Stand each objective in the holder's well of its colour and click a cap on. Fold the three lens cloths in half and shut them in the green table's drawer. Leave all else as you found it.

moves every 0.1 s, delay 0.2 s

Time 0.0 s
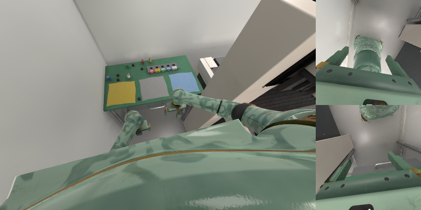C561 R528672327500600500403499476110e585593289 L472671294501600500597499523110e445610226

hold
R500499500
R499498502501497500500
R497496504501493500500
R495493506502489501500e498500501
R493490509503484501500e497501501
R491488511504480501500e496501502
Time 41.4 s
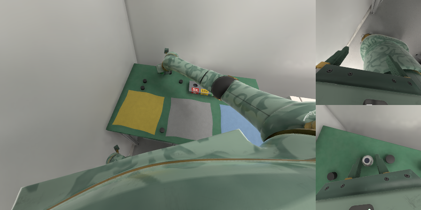C561 R507636393482582555595500532040e563577309 L449698250500600500597500523110e447604188

hold
R500500500500500500492
hold
hold
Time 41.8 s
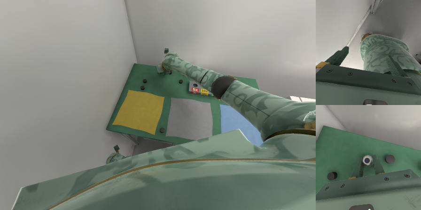C561 R507636393482582555595500532027e564577309 L449698250500600500597500523110e447604188

hold
R500494500
R500487500
R501476499
R505469497
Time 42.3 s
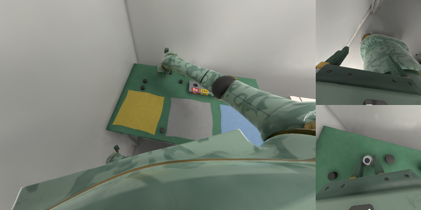C561 R507634393482582555595500532027e564577309 L449698250500600500597500523110e447604188

R517471493500503500500
R529479488500507500500
R540490484500509500500
R546496481500510500500
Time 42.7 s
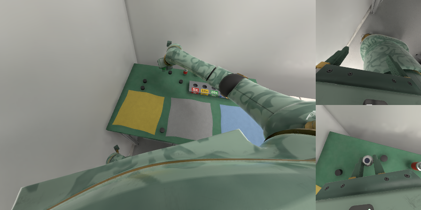C561 R511623391483582555596500530027e570575310 L449698250500600500597500523110e447604188

R550499479499511500500
R551500479499512500500
R550500479500511500500
R550500479500511500500
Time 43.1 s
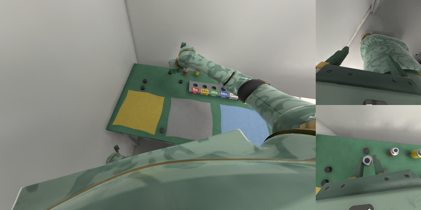C561 R530622383491582557599500515027e586576304 L449698250500600500597500523110e447604188

R550500479500511500500
R551499478499511499500
R551499478499511499500
R550499479500512500500
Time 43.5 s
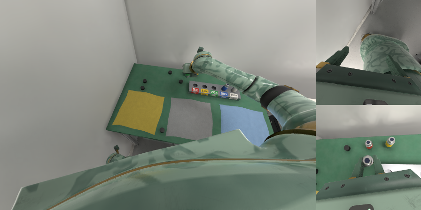C561 R550622374500582558600500500027e602574295 L449698250500600500597500523110e447604188

R550500479500512500500
R550500478500511500500
R551499478500511500500
R549500479500511500500
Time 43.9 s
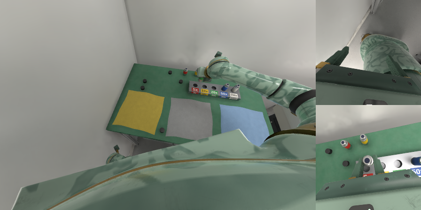C561 R571622365509582557599500483027e616567285 L449698250500600500597500523110e447604188

R540504483499509500500
R529508487499506499500
R516511493
R506511497
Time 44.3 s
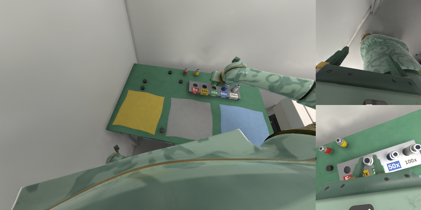C561 R589623357517582555595501470027e626556277 L449698250500600500597500523110e447604188

R500507499500501500500
hold
hold
R500499500
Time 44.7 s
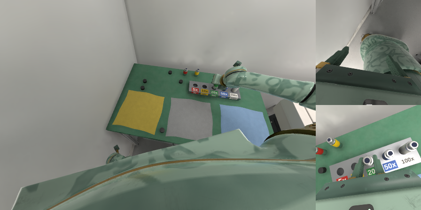C561 R592627356519582554595500468027e627555276 L449698250500600500597500523110e447604188

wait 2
R500500500
R500502500
R500504500
R500505500
R500505500501499500500
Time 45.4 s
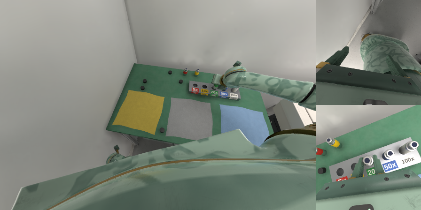C561 R592627356519582554595500468027e626556276 L449698250500600500597500523110e447604188

R500505499
R500505499
R500505500
R500505500
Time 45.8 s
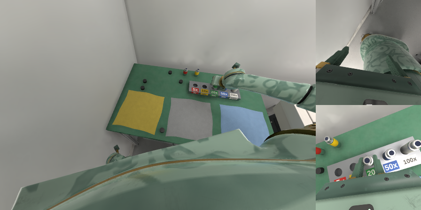C561 R592630356518582555595500468027e626557275 L449698250500600500597500523110e447604188

R500505499
R500505499
R499505500
R499505500
